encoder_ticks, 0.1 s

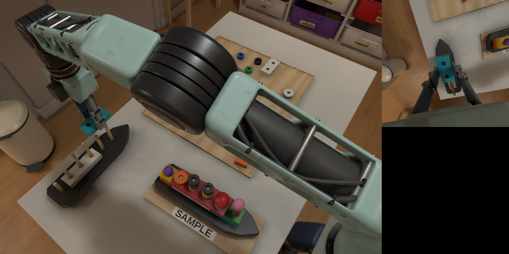R joints -15 62 -23 51 21 71 83, 695 60 174, 0 -1 -100, -100 -5 0, 37. Torso joints 385. Base. Camera 218 230 767, 35 -42 -83, -79 -61 -2
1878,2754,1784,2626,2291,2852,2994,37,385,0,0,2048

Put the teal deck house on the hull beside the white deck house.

1878,2761,1786,2631,2292,2840,2992,24,385,0,0,2048
